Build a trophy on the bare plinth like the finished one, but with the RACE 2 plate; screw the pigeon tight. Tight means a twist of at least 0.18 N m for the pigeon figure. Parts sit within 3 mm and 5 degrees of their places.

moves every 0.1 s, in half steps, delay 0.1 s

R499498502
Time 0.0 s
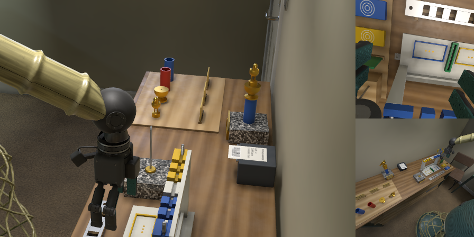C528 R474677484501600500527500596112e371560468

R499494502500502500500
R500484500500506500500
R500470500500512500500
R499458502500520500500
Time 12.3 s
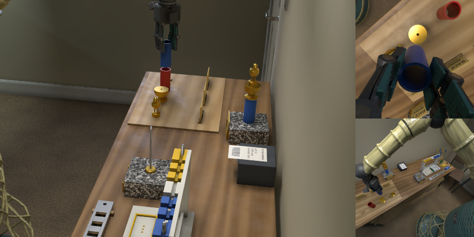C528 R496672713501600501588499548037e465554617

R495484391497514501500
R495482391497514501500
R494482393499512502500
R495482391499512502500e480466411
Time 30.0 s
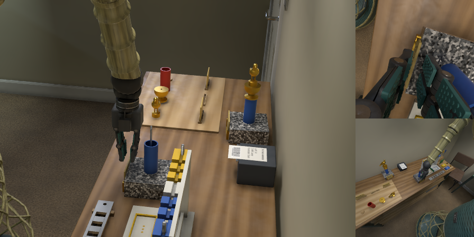C528 R473707593502600500599498487018e452547535

R514460591
R517476601
R516486603500500500540
R516494603502500501540e532504583
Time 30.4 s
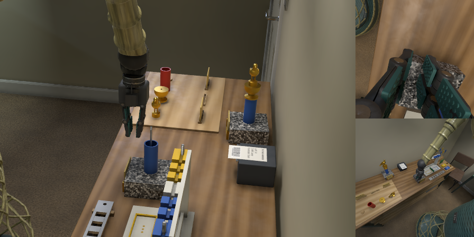C528 R476699613501600499599499488018e454542546

R518498605502500501540e531508582
R518500605502500501540
R516502605502500501519
R518500603
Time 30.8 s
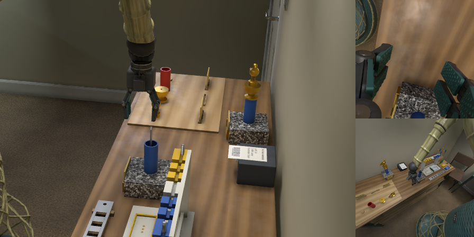C528 R480698636500600499599499487076e460544565

R518500603
R518500605
R516500603e515518579
R518500603
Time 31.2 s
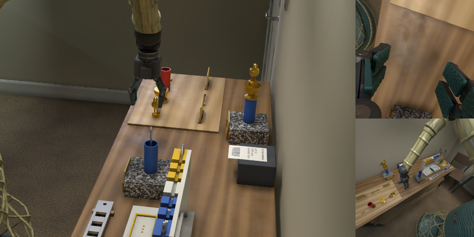C528 R484698659500600499599500487076e466549581

R518500603
R516500605
R518500605
R518500603e504530574
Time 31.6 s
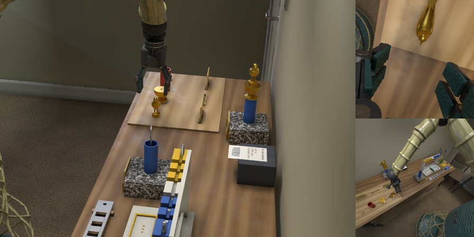C528 R487698682500600499599500487076e468555598

R516502603e501530575
R516504605501498498500e502536574
R516512603e503544572
R519518597e500548573
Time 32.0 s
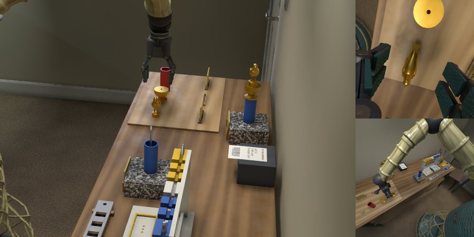C528 R491698705500600499599500488076e469562614

R515526583502500501500e499548564
R511534562
R505534538
R502526516
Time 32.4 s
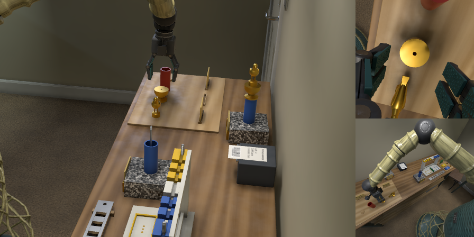C528 R494705722499600499599501488076e469573629

R501516503
hold
R500502500
R500500500
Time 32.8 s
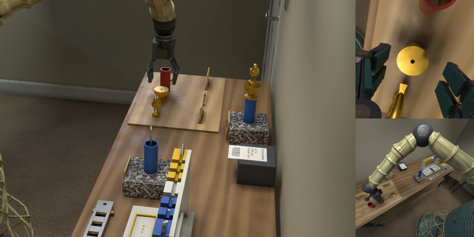C528 R494708723500600500599500488076e470577631

hold
R498506499
R498516499
R496532499
R496550500
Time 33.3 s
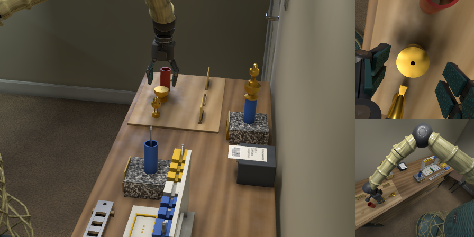C528 R494710723500600500599500488076e470578632

R496550500
R496536499
R498520499
hold
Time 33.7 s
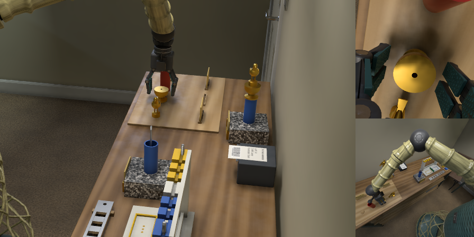C528 R493720723500600500599500488076e471584634

hold
R500498500500500500466
hold
R500500500
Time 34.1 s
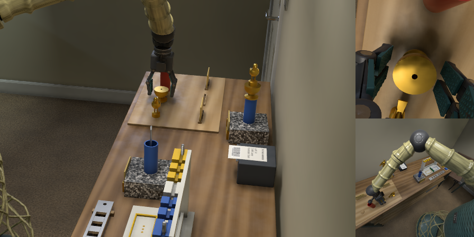C528 R493720723500600500599500488061e471585634

hold
hold
hold
R500486500
R501466498e494472498
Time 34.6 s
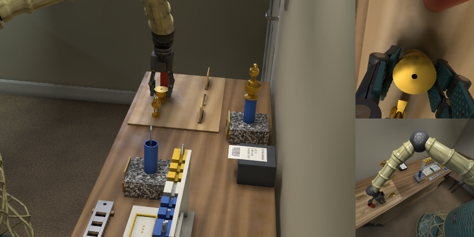C528 R493720722500600500599500488051e471585634

R500436494
R498414484
R498402465
R498404448
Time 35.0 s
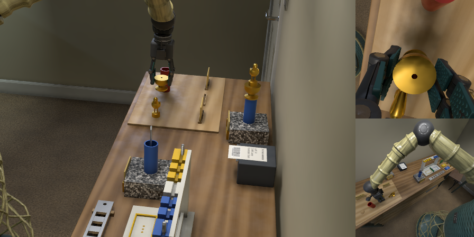C528 R493705720500600500599500488051e470575630

R498414433e491426428
R497428418
R498442405
R496452398
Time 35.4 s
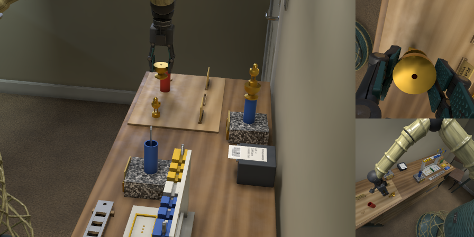C528 R493687704500600500599500488051e468559614

R496462392
R496468392e484458406
R496470392
R496470392
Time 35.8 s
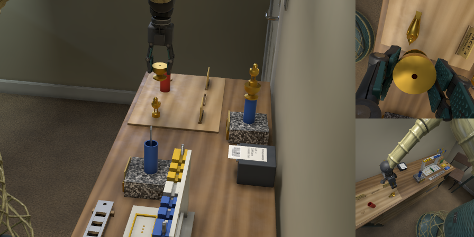C528 R492679681500600501599500488051e466549593

R496470392
R497470390
R497470390e468476400
R496472392
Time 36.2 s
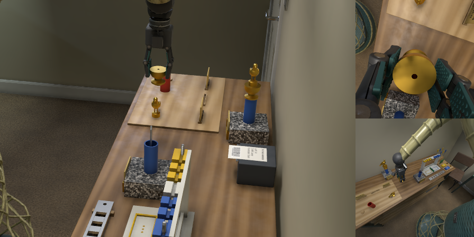C528 R491673657500600501599500488051e461543570

R496470392
R497470390
R497472390
R496472392
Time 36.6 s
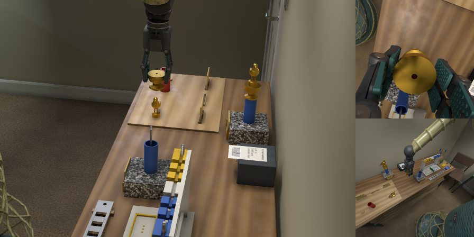C528 R490666633500600501599500488051e452540546

R496470393e442502399
R496470393e439504402
R498472394
R498472399
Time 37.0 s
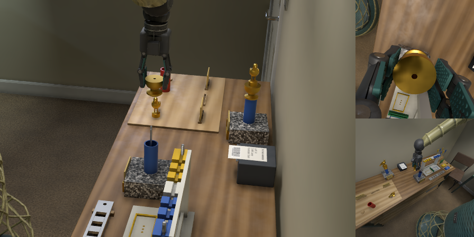C528 R490660610500600501599500489051e439541523

R498476409
R497480424
R498484439
R498486454
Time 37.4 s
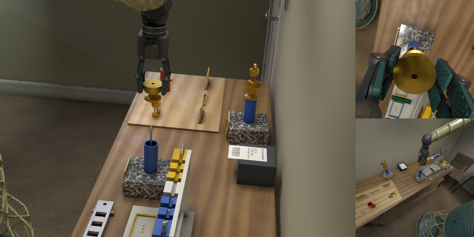C528 R489655591500600501599500488051e427546504

R500492468
R499496480
hold
R500498500
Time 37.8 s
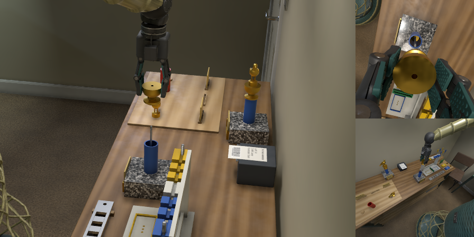C528 R489653585500600500599500488051e422549498

R499498502
hold
hold
hold
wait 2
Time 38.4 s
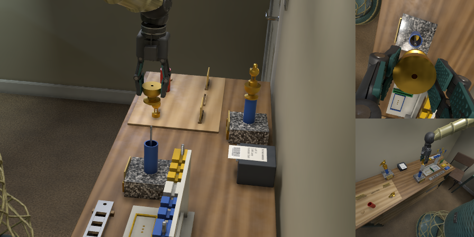C528 R489653585500600500599500488051e422549498

hold
R499510502
R498526506
R498548510
R499564513
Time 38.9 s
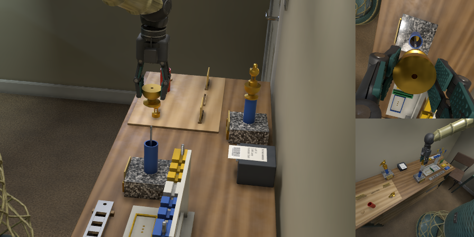C528 R489656585499600500599501488051e423549498

R498564510
R498552506503500499500
R497534503
R497520501
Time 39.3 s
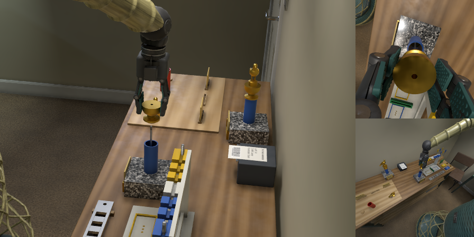C528 R489670587499600500599501488051e430552502

R499514502
R499512502
R500506500
hold
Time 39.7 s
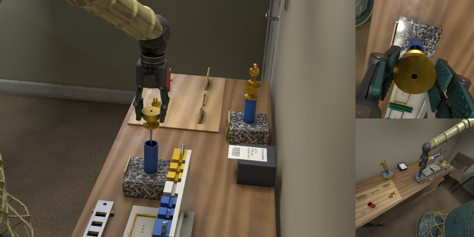C528 R489674587500600501599500488051e431554502

hold
hold
R497510501
R497522501
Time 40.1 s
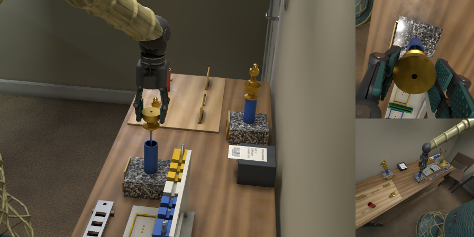C528 R489674587500600501599500488051e431554502

R501534503501500498500
R501550503
R504552501
R504528501
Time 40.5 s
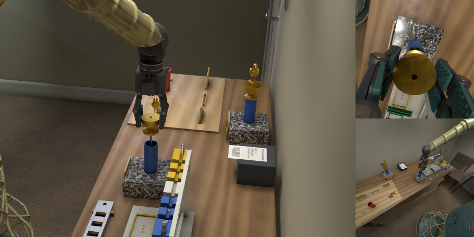C528 R489681587501600501599499488051e435556504

R499516502
R499514502
R501516503
R502514501
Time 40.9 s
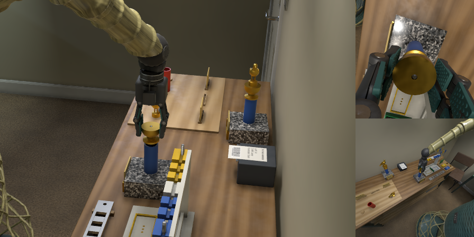C528 R489686588501600501599499488051e437557505

R500506500
R499500502
hold
hold
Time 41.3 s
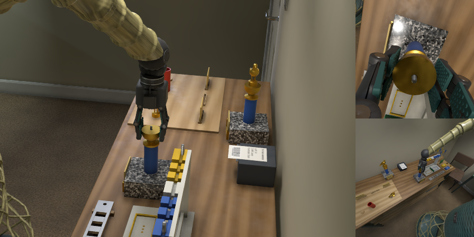C528 R489688587501600501599500488051e438558506

hold
hold
R500500500500500500517
hold
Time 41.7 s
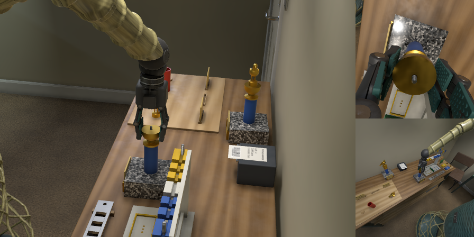C528 R489688587500600501599500488051e438558506

hold
R499498502
R499490502
R499478502
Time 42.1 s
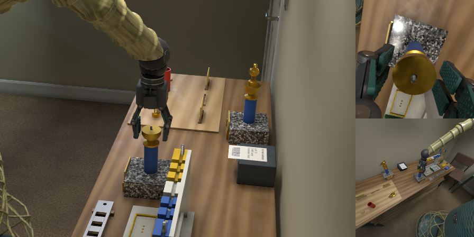C528 R489688587500600501599500488068e438558506

R500466506
R498458516
R500466540
R500482573500500500500e534470562
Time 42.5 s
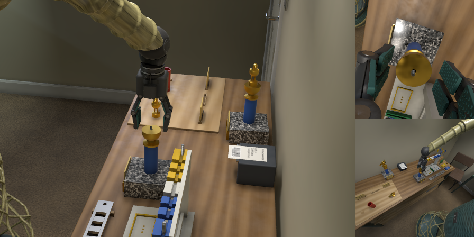C528 R489680590501600501599500488068e436556505

R501498597e552470588
R502510608
R501518610500500500490
R499522609
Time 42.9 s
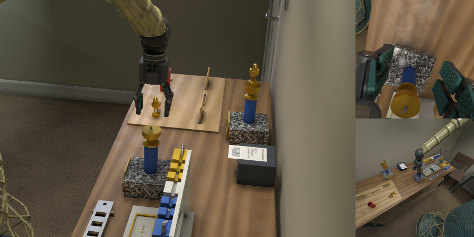C528 R489681611500600500599500488068e446550523

R502524608
R501524610
R501524610
R501524610
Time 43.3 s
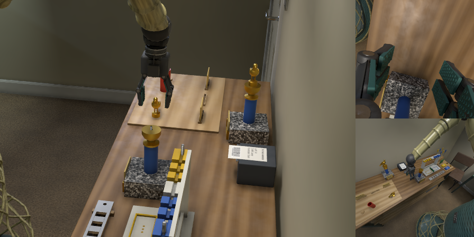C528 R490686635500600500599500488067e459549547

R502524608e535514605
R502524608
R502524608500500500500
R502526608
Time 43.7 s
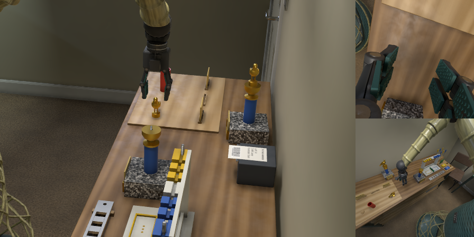C528 R490691659500600500599500488058e467552570

R500526607
R500526605
R501526592e510528585
R500524577
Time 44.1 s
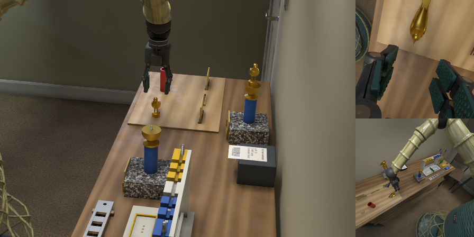C528 R490697682500600499599500488058e471560592

R502520556
R502516533
R501512515
hold
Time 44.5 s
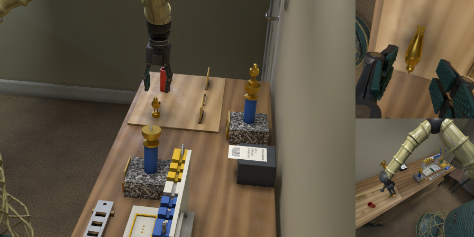C528 R490701693500600500599500488058e473565604

hold
hold
R498510499
R498524499500502500500
R496544499
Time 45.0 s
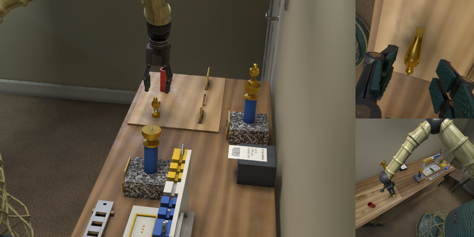C528 R490702693500600500599500488058e473566605

R494558498500504500500
R494562498
R498556499e506530524
R500542500
